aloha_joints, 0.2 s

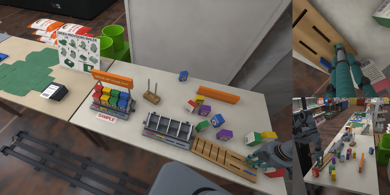R joints 80 -71 44 119 -5 21 -108, 412 -203 47, 0 0 -100, 100 7 0, 28. Torso joints 792. Base. Camera 3 207 817, 50 31 -81, 52 -85 0
[1.392, -1.245, 0.761, 2.070, -0.092, 0.360, -1.876, 0.22, 0.792, 0.000, 0.000, 0.000]

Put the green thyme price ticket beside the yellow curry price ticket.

[1.400, -1.254, 0.776, 2.063, -0.089, 0.350, -1.872, 0.07, 0.788, 0.000, 0.000, 0.000]
